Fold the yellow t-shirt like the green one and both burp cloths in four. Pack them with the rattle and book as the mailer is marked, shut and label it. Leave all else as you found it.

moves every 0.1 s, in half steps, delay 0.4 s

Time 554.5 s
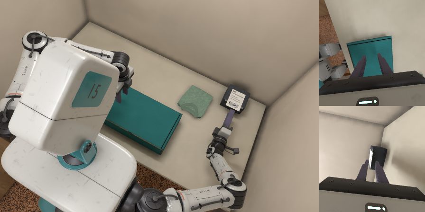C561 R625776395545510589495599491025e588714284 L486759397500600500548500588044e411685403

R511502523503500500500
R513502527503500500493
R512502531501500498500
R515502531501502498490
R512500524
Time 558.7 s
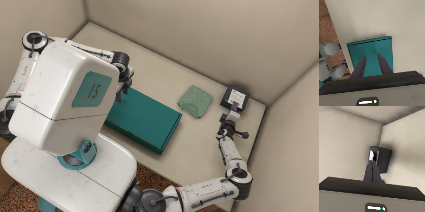C561 R630771405542533584485594470000e589703290 L486759397500600500548500588044e411685403

R493462490503496500500
R487466491507492498500
R486472492508492496500
R492484494
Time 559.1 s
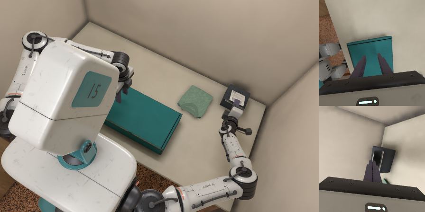C561 R630764405541537583483593467000e591695289 L486759397500600500548500588044e411685403

hold
R499500502500498500500
R500500500
hold
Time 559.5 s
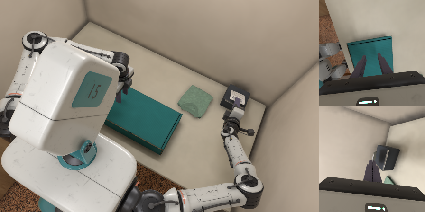C561 R628758403539533586487594470000e592694283 L486759397500600500548500588044e411685403

R497500500
R485496507503494500500
R468488513504484498500e501506488
R448484516506474499500e502514484 Le500492500
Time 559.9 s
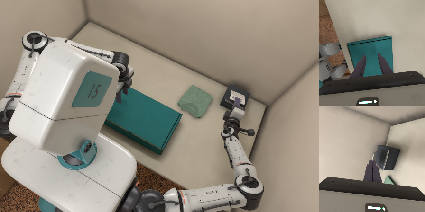C561 R628758403538533587487594470000e592694282 L486759397500600500548500588044e411685403

R433478520508470499500e501528476
R434484516508472499500e498538476
R440488511507474498500e497538478
R440490508507474498500e498520489
